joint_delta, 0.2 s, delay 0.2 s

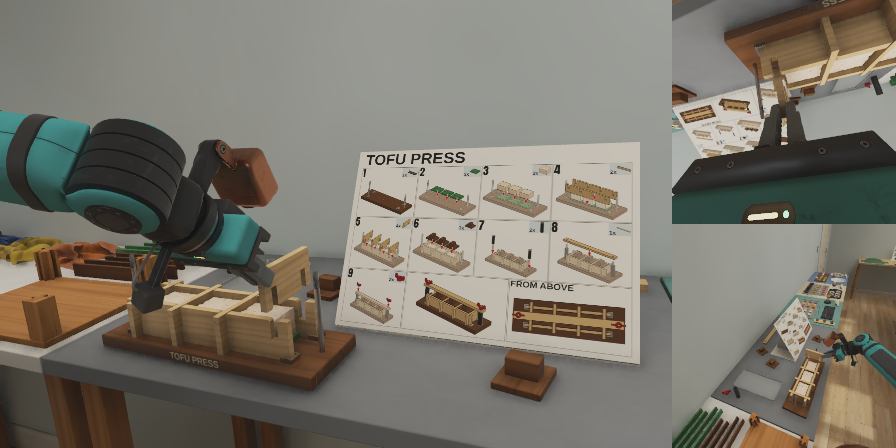R joints 50 -14 117 50 60 -81, 515 -313 995, 74 15 -66, -19 98 1, 9. Base. Camera 126 -773 1185, 75 63 -22, 63 -77 -7

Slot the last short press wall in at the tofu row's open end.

R504504507502497488491 B500500500
